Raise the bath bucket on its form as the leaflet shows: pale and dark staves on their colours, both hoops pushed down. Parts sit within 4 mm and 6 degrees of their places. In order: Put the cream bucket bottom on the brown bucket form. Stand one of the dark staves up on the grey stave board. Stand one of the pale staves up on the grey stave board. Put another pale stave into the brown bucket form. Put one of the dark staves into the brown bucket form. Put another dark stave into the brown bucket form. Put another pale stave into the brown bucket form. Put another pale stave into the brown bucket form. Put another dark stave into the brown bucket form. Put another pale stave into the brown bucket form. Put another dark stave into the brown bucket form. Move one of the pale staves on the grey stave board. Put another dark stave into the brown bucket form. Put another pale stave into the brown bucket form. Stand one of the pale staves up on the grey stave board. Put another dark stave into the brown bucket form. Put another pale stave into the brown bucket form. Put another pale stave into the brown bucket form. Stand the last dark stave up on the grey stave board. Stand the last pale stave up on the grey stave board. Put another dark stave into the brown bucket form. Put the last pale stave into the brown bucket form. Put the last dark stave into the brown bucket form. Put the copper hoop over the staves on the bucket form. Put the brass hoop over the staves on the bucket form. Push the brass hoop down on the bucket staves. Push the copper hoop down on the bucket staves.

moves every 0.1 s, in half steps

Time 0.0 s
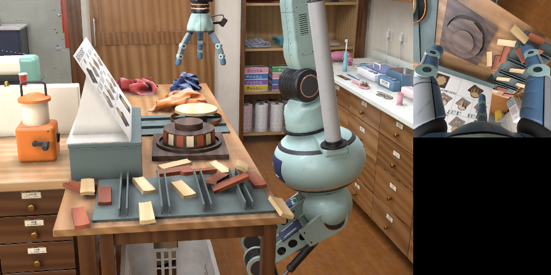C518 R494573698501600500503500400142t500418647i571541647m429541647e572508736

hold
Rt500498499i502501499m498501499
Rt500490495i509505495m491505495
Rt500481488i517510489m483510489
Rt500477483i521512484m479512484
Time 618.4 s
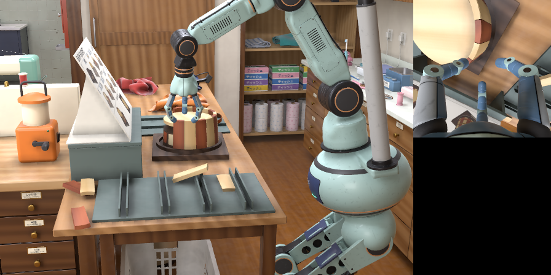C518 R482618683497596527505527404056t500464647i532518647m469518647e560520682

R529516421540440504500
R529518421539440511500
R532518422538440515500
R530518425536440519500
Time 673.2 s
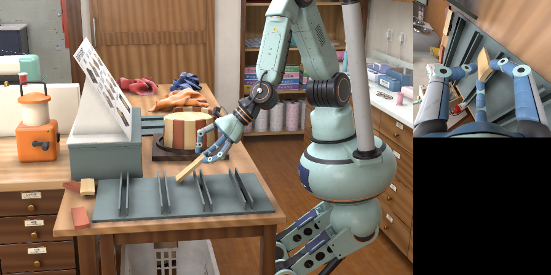C518 R497634636429570491570571509030t500482643i523509645m477509645e566518685

R490458510501504496500
R477448519502506491500
R454444535502512487500
R437444551502518481500
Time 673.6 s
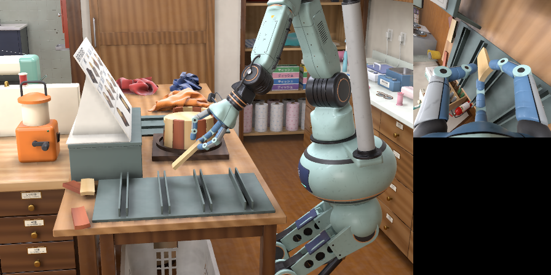C518 R492624640433574495574567506030t500482643i523509645m477509645e570515692

R428442559502522477500
R428442559502522477500
R430444559500520478500
R431448564500520478500
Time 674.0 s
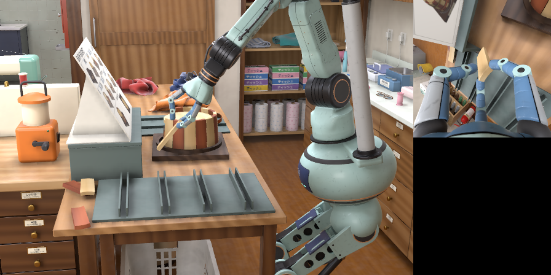C518 R476611653446584505584554493030t500482643i523509645m477509645e569515697

R442466577498520478500
R450482589497520476500
R456492598497520476500
R459496602496522478500
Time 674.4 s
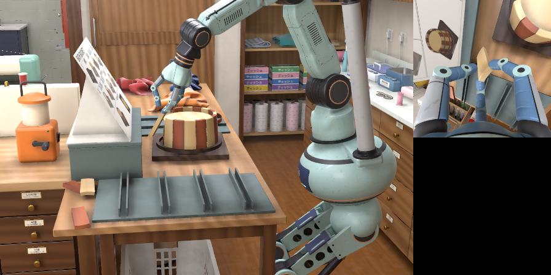C518 R465606672463592509590538479030t500482643i523509645m477509645e563517699

R460500606496522478500
R460500606494522479500
R460500606494522479500
R461500605494520479500
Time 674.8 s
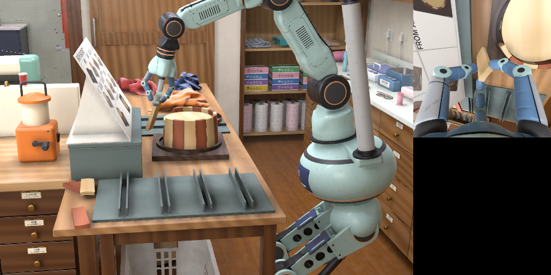C518 R457606695480598509590521463030t500482643i523509645m477509645e552522703

R471508603492520479500
R484516605490522480500
R502526604490522480500
R518534600490520482500
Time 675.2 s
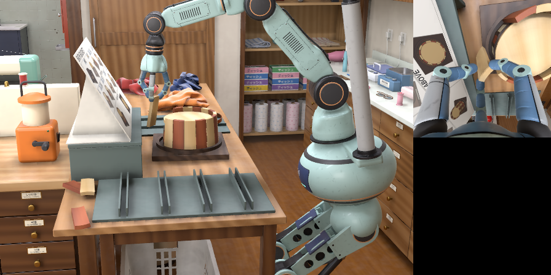C518 R454609717497600503585504448030t500482643i523509645m477509645e541530711

R525538597488520482500
R524538591488520482500
R519532568491514487500
R512522538497508493500
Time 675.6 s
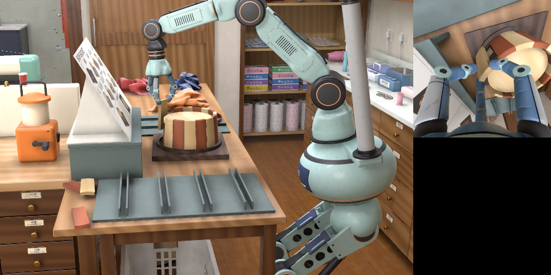C518 R459617736509599494577489437030t500482643i523509645m477509645e537535721

R509514513
hold
R500504498500500500500
hold
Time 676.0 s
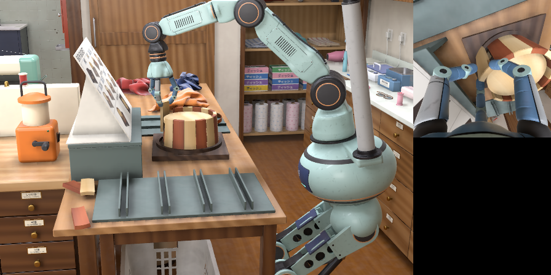C518 R460619737510599493576488436030t500482643i523509645m477509645e536536722

hold
hold
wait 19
R502500500
R504502499498500498500
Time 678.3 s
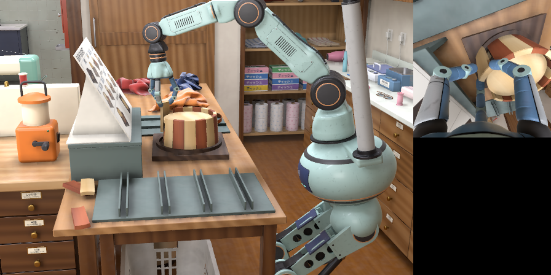C518 R460619737510599493576488436030t500482643i523509645m477509645e536536722

R506504497495500495500
R507504497495500495500
R507504497495502495500
R509504496497502494500
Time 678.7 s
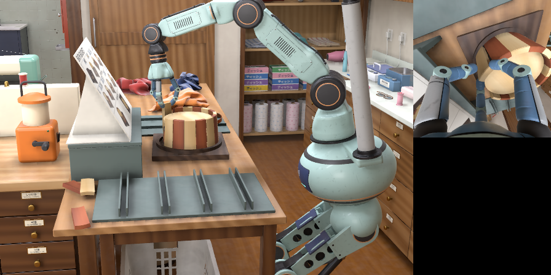C518 R462620736514598489575482436030t500482643i523509645m477509645e535537722

R507506497497500494500
R504508497
R502508498
R502510498
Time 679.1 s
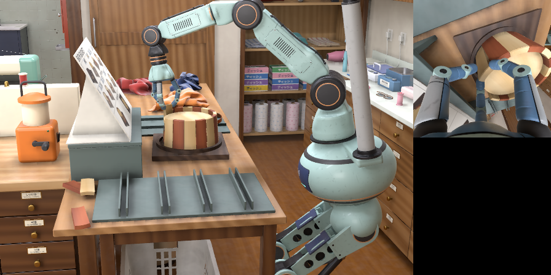C518 R463622735516598488575480436030t500482643i523509645m477509645e535538723

R500510500
R500508500
R500508500
R500508500
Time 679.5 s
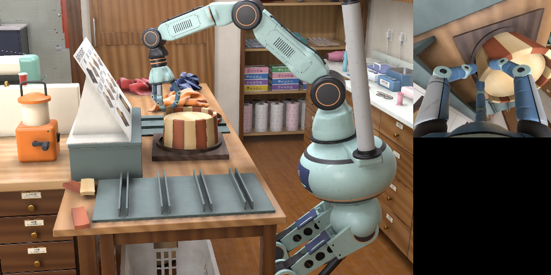C518 R463624735516598488575480436029t500482643i523509645m477509645e535538723

R500508500
R500506500
R500506500
R498506500
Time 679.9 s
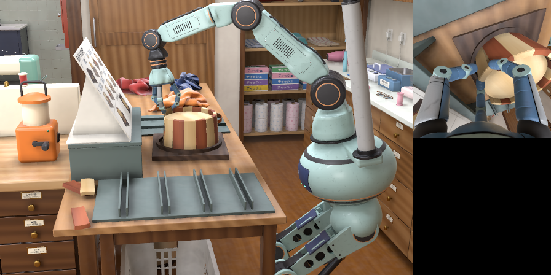C518 R463625736516598488575480436029t500482643i523509645m477509645e534539723

R498506500
R500500500
hold
hold
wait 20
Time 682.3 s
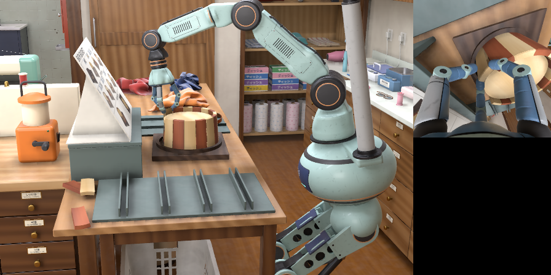C518 R463625736516598488575480436029t500482643i523509645m477508645e534539723

hold
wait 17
R502500500i490498497m510498497
Rt500496502i494500499m506500499
Rt500489503i502505501m498505501
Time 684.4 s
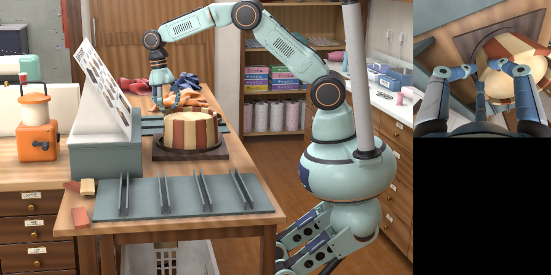C518 R463625736516598488575480436031t500480644i524508645m477509645e534538723

R500500498t500485503i507508501m493508501
Rt500488502i507508501m493508501
Rt500493501i507509501m494506501
R502500500i505509502m498503501
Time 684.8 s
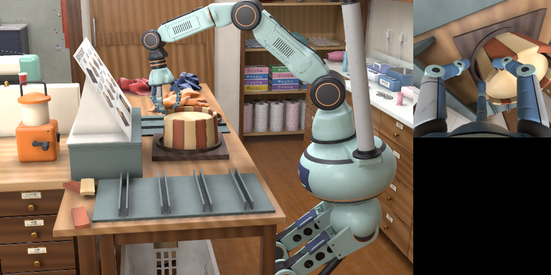C518 R463625736516598488575480437052t500466646i530513646m470517646e534539723

Ri504509501
Ri503509501
Ri503510501
hold
Ri502510502
R504500497i502511502
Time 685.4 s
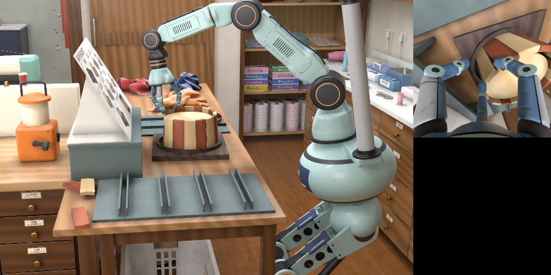C518 R463625736516598489575480437054t500465647i531515646m470518647e534539723

R504496497
R504492497i502512501
R504478497
R504466497
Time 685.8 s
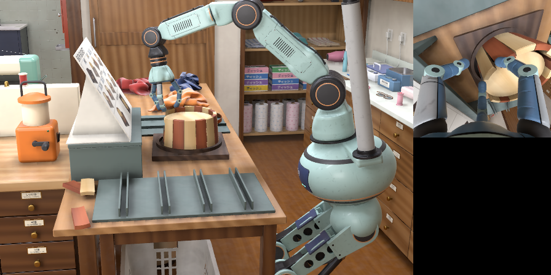C518 R463622736516598489575481437056t500465647i533517647m470518647e535538723

R504454497i500511500
R502448498i499502500
R500448500i498494500
R500456500i498492500
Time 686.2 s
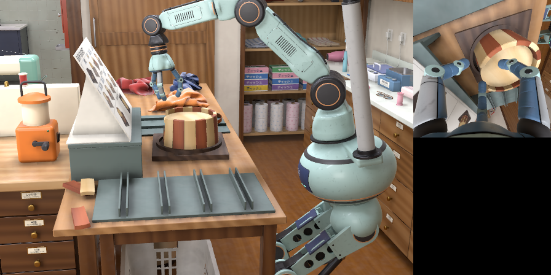C518 R463610735516598488575481436056t500465647i531521647m470518647e537535722

R500474500
Ri499497499
hold
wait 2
B500502500
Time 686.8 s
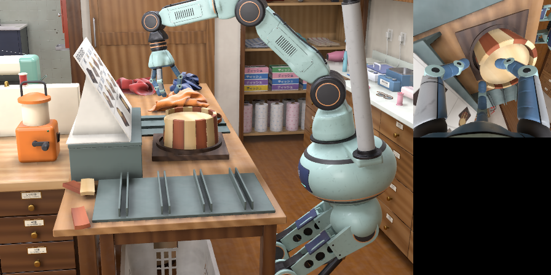C518 R463609735516598488575480436054t500465647i530518646m470518647e537535722

B499504500
B499505500
B499507500
B499509500
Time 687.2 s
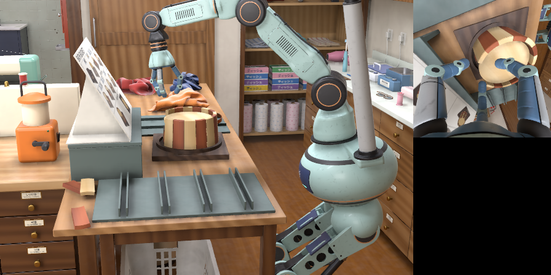C518 R464609733516598488575480436054t500465647i530518646m470518647e538535720

B498511500
B498512500
B497514500
B497516500
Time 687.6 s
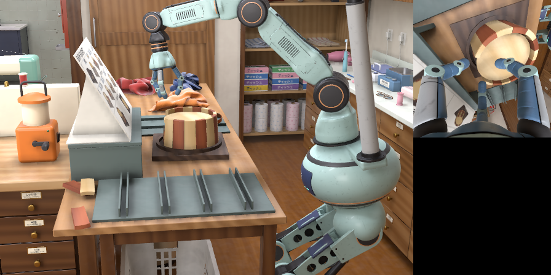C518 R465609728516598488575480436054t500465647i530518646m470518647e539535715

B497518500
B497519500
B497521500
B496523500
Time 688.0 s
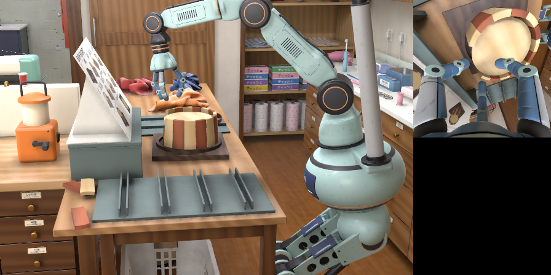C518 R466609720516598488575480436054t500465647i530518646m470518647e540535707

B496524500
B496525500
B496526500
B495528500
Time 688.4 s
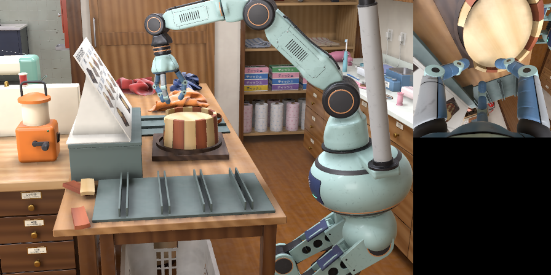C518 R469609709516598488575480436054t500465647i530518646m470518647e542535696

B495530499
B495531499
B495532500
B495533500
